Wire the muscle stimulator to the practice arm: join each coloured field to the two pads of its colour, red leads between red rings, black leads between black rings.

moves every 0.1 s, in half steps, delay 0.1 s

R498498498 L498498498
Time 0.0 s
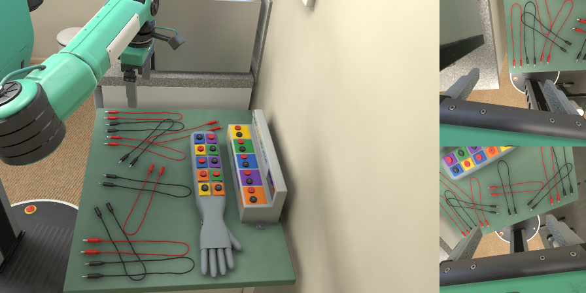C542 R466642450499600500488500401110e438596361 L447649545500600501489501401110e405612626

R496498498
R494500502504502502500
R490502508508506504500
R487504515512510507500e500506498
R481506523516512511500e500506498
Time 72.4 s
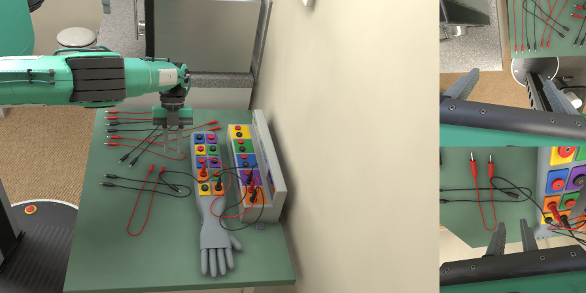C542 R485701462506589455599500513025e453608411 L432632547500600501489501401110e400609627

R492544494480468495500e503542530
R496542494480468493500e505562516
R498544494480468491500e502560512
R500542492482470489500e502554512
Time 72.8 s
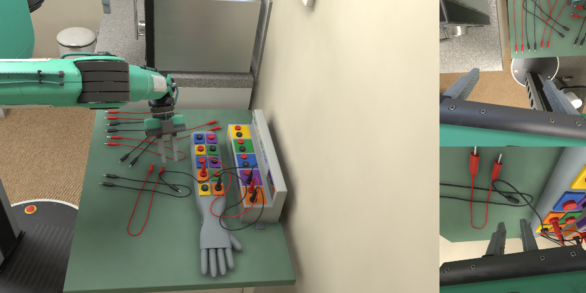C542 R483710461520581444594500535025e453616416 L432632547500600501489501401110e400609627

R500536494484474489500e500550508 Le500500500
R502526496488480491500e498536510
R500514496494488494500e498516508
Re500508502
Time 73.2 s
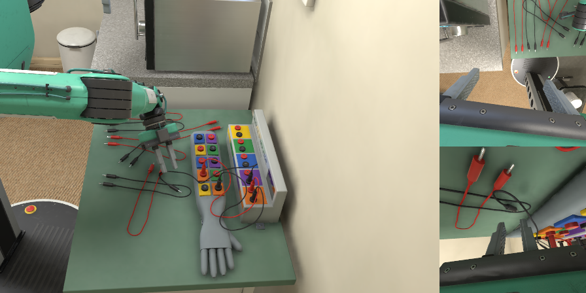C542 R484719460539570440584500554025e453625418 L432631547500600501489501401110e400609627

hold
hold
hold
R498500498
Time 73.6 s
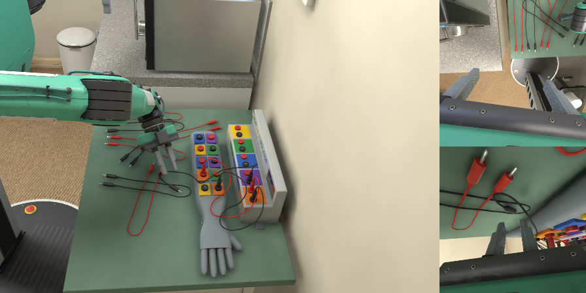C542 R484720460541569441583499556025e453626418 L432632547500600500489501401110e401610627

R502506490
R509516478500498500500
R517528467500496500500
R519534465500496500500e499538466
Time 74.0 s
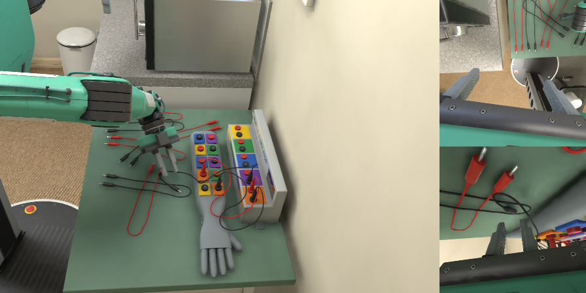C542 R485721459541569441583499556025e453626417 L432631547500600501489501401110e401610627

R513536471e499548470
R507536482
R502526492500498500500
R500508498
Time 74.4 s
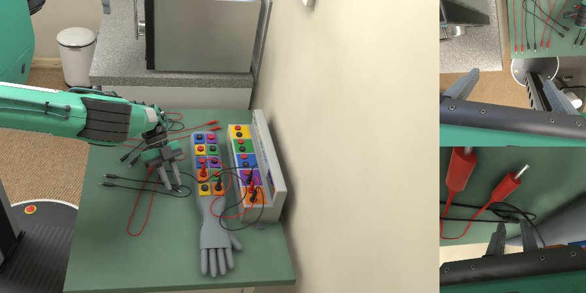C542 R488730453542569441581500558025e453634412 L432632547500600501489501401110e401611627

R498502498
hold
hold
R498500498500500500476
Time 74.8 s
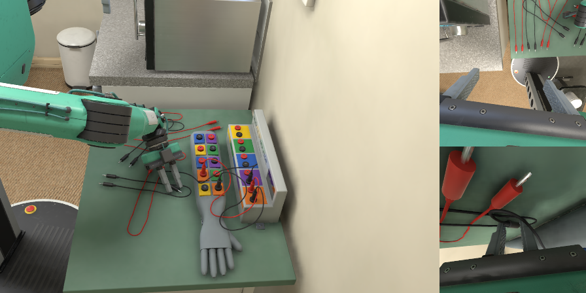C542 R488731453542569442581500559025e453635412 L432631547500600501489501401110e401611627

hold
hold
hold
hold
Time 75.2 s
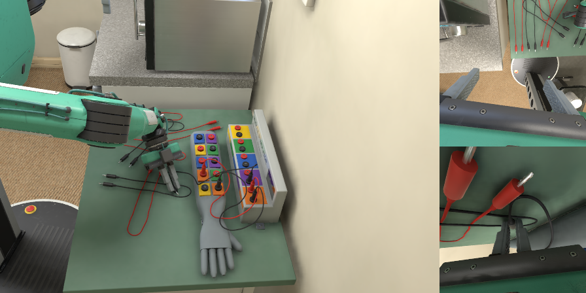C542 R488731452542569441581500559011e453635412 L432631547500600501489501401110e401611627

hold
R502482500508510504500
R502464500514518507500
R504452498518526509500
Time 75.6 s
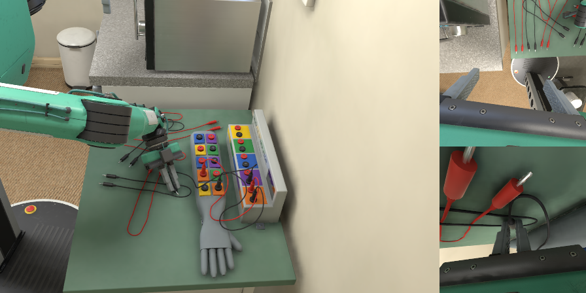C542 R488730453542569441581500558011e453634411 L432631547500600501489501401110e401611627

R502452500518530509500
R504450500520532509500
R504452500522532509500
R504452498522530509500
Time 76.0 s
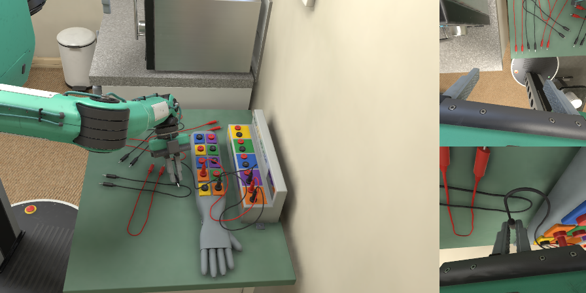C542 R489720453524581446592499539011e453631404 L432631547500600501489501401110e401611627

R504454498524530507500e497486464
R506454496524532505500e497482466
R504454496524532503500e497488466
R502454498524532503500e494492462
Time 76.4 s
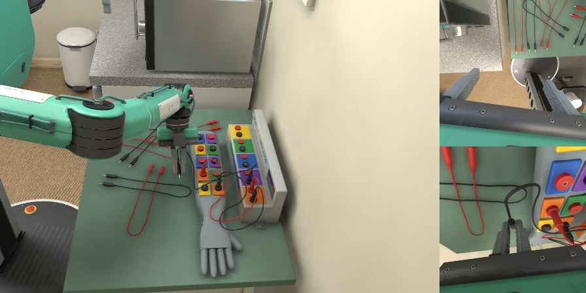C542 R491712453510589455598499520011e453627396 L432631547500600501489501401110e400610627

R504452496524532501500
R506452496524532499500
R506456500524532499500
R510456504524530497500
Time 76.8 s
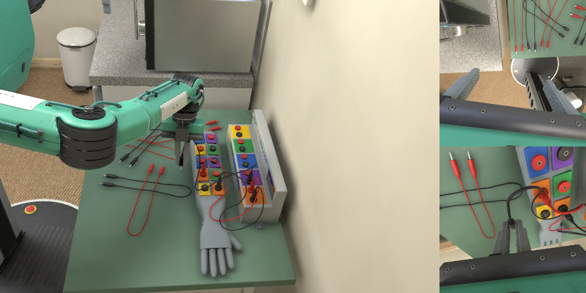C542 R492701453499596472600499493011e451625387 L432632547500600501489501401110e400610627

R514458505524530495500
R518462507524532495500
R520466511524532493500
R525472515524532491500
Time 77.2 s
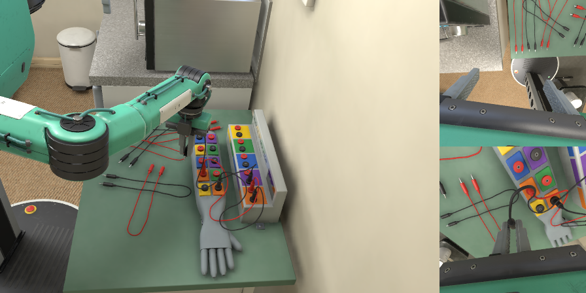C542 R495693454497599490596500471011e449624380 L432632547500600501489501401110e400610627

R527478519524532489500e495504486
R527484519522532489500e496506488
R529488519521530487500e498508492
R527492521521530487500e498508492
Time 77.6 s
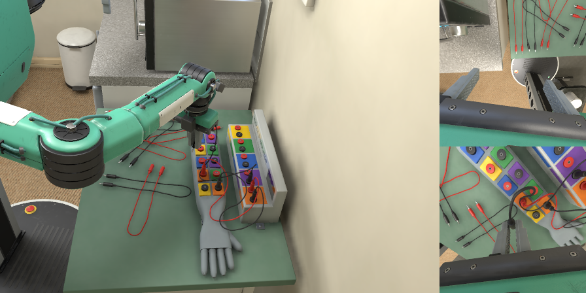C542 R500689457503600504588500452011e448625377 L432631547500600501489501401110e400610627

R527494521519532485500e498512496
R527496521517532483500e498516496
R527496521517532483500e498510496
R523504519517532483500
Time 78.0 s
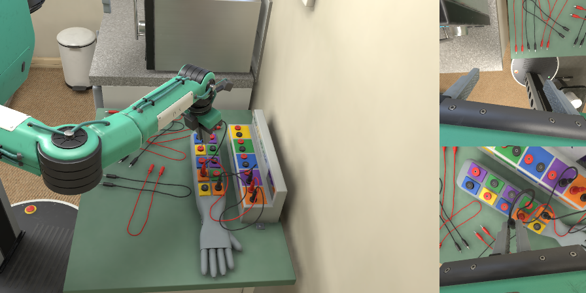C542 R508687463517597517572500431011e447627375 L432631547500600501489501401110e400610627

R525502521517532481500
R523510519515530479500
R521516517513530479500
R517522515513532477500
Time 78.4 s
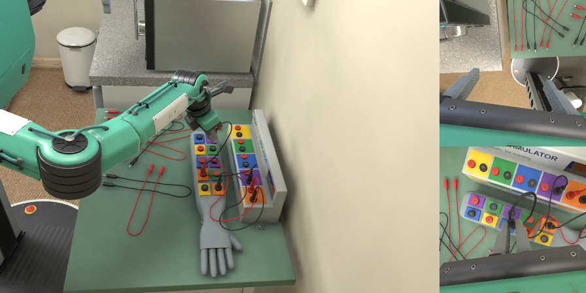C542 R513689467534591522555500416011e447630375 L432631547500600501489501401110e401611627

R511530514511532478500
R506532510509532478500
R502534508509532478500
R500536504507532478500
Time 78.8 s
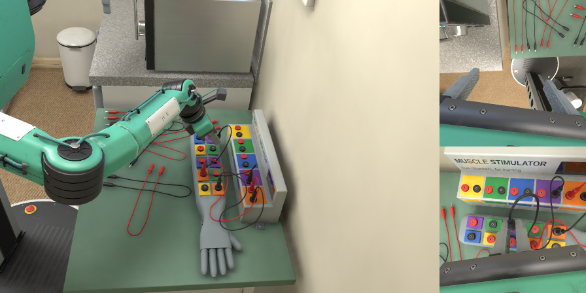C542 R516695470553583519534500406011e447636376 L432631547500600501489501401110e401611627

R498540500505530478500
R496540498503524482500e497540520
R496536498504514488500e497530516
R498522498502506494500
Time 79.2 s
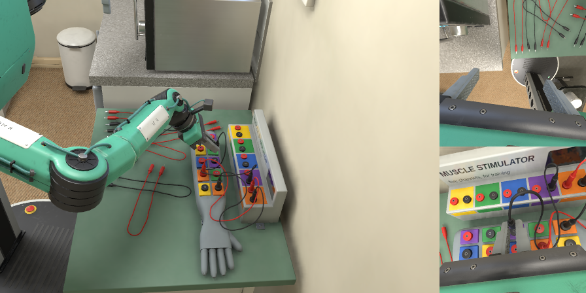C542 R516703471567573510514500401011e447645380 L432631547500600501489501401110e401610627

hold
hold
hold
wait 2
R498496498
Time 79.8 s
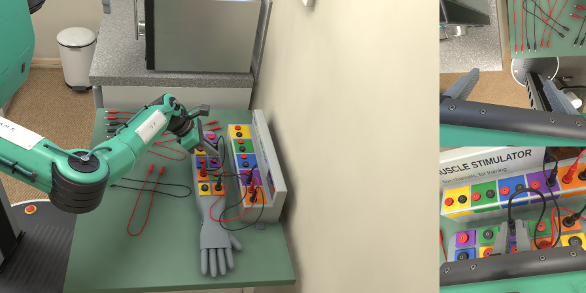C542 R516706471570571508511500401011e446647381 L432632547500600501489501401110e400610627

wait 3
R496506502498502502500
R496512504496502504500
R496514504496500504500
R496510500
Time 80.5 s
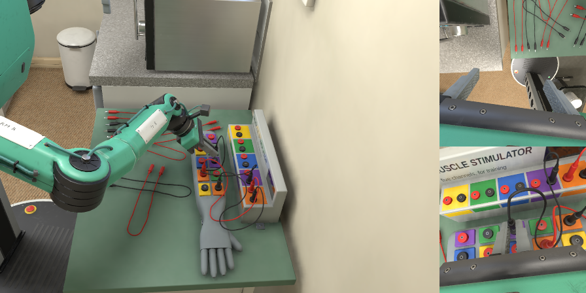C542 R516707471569572507511500401011e447647382 L432631547500600501489501401110e400610627

R496512498
R498512498
R498508498
hold
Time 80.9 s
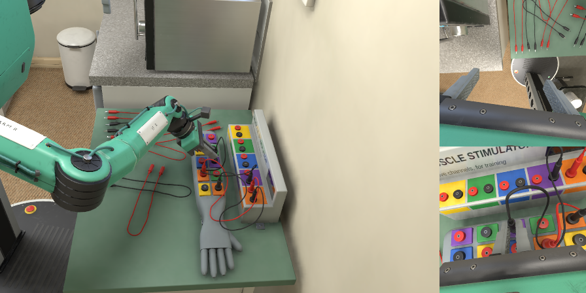C542 R516710472568573506511498401011e447648383 L432631547500600501489501401110e400610627

hold
R496512498
R496522498
R496528498
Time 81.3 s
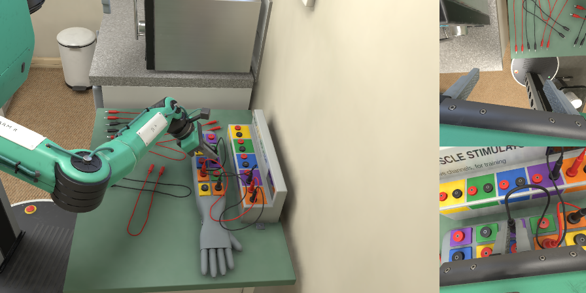C542 R516712472568573506511498401011e446649383 L432631547500600501489501401110e400610627

R496530498
R496530498
hold
R498508498e504494504
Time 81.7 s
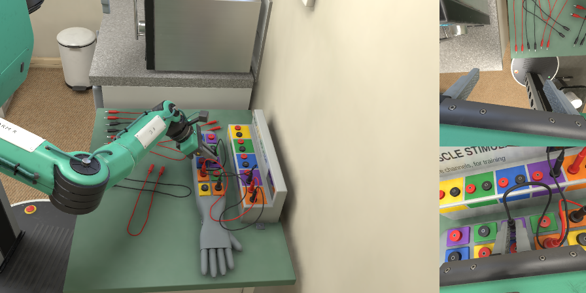C542 R516713472570571506511498401011e446651384 L432631547500600501489501401110e400610627

R498496498
R496494498
hold
R496494498
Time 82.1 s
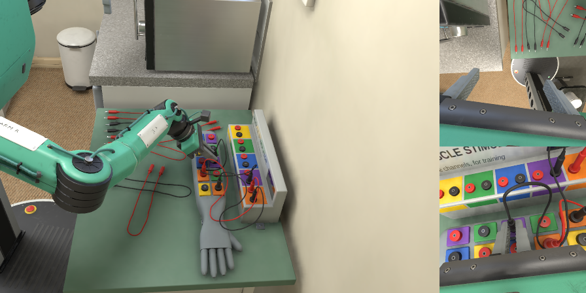C542 R516713472568573506511498401011e446650383 L433632547500600501489501401110e401610627

hold
R496494498500500500514
hold
hold
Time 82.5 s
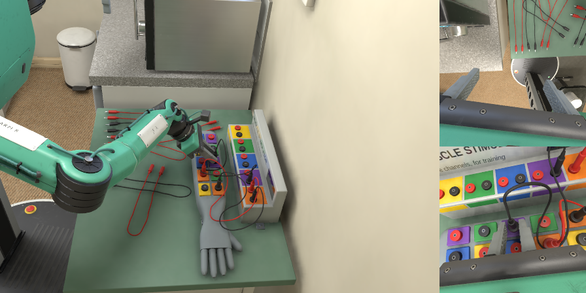C542 R516713472568573506511498401025e446650383 L432631547500600501489501401110e401610627

hold
R498494498
R486476497500502502500
R474458497500506506500
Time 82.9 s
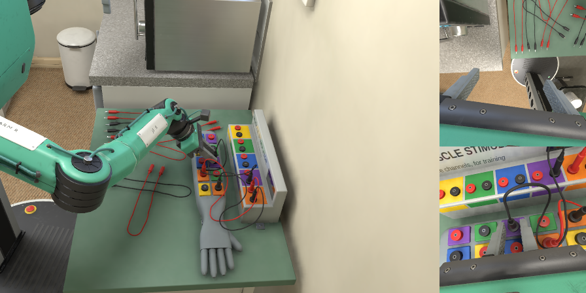C542 R516712472568573506511498401025e446649383 L432632547500600501489501401110e401610627

R472452495499514516500
R474458497499522524500e513470521
R476462497499526530500
R476464497501526530500
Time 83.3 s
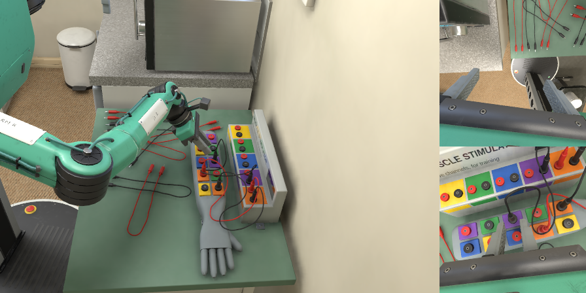C542 R510703471558581499499499400025e448644384 L432631547500600501489501401110e400610627

R476464495503526530500
R474466493503528530500
R472466493505528530500
R470466493507526530500
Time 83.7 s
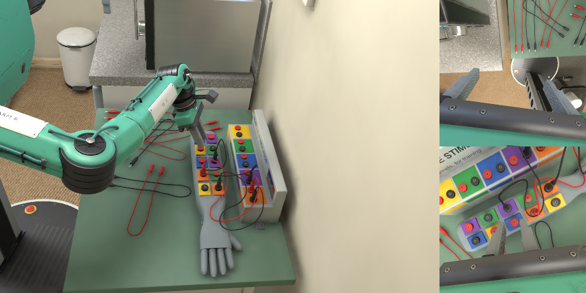C542 R505696470538592491480498402025e450641388 L432631547500600501489501401110e401610627

R468470491509526528500
R466474489509526528500
R463482487511526528500
R461490486513526527500e496510488
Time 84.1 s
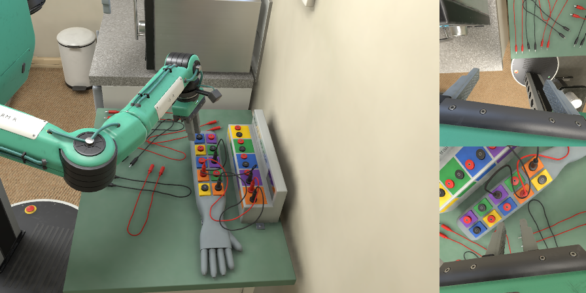C542 R499690469516598492462499407025e450641389 L432631547500600501489501401110e401610627

R459500484513528527500
R459506486515526525500
R463516485517526525500
R465522487517526525500
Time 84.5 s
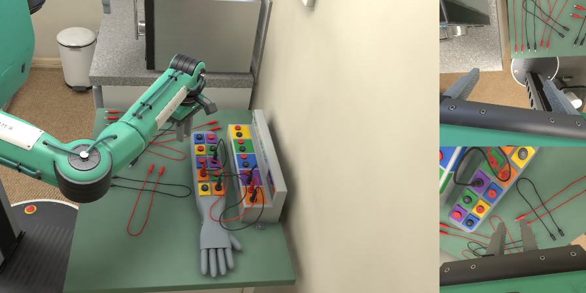C542 R491691466497600501445499416025e448644385 L432632547500600501489501401110e400610627

R469528487519526523500
R472530489521526521500
R474532489521526521500
R476532493523526521500
